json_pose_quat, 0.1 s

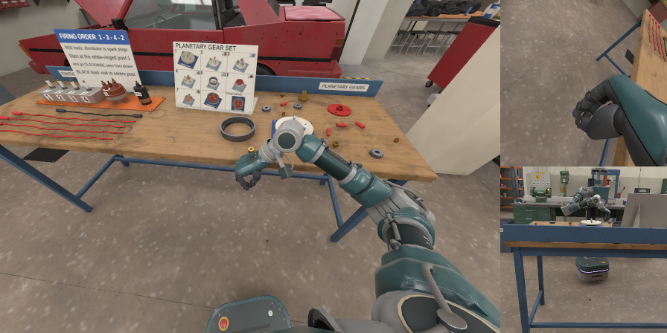R 454 -64 842, 0 0 -100, 15 99 0, 0, tips 14 42 123, 24 50 125, 5 51 125, -10 42 60, -22 40 55. Base. Head -9 48. Camera 131 -16 1301, 66 -11 -74, -16 -99 0
{"arm": {"position": [0.454, -0.064, 0.842], "rotation": [0.000, 0.077, 0.997, 0.002], "gripper": 0.000, "thumb": [0.014, 0.042, 0.123], "index": [0.024, 0.050, 0.125], "middle": [0.005, 0.051, 0.125], "ring": [-0.010, 0.042, 0.060], "little": [-0.022, 0.040, 0.055]}, "base": [0.000, 0.000, 0.000], "head": [-0.165, 0.837]}

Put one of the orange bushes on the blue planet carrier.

{"arm": {"position": [0.454, -0.063, 0.821], "thumb": [0.014, 0.044, 0.122], "index": [0.024, 0.049, 0.125], "middle": [0.005, 0.049, 0.124], "little": [-0.021, 0.041, 0.055]}}
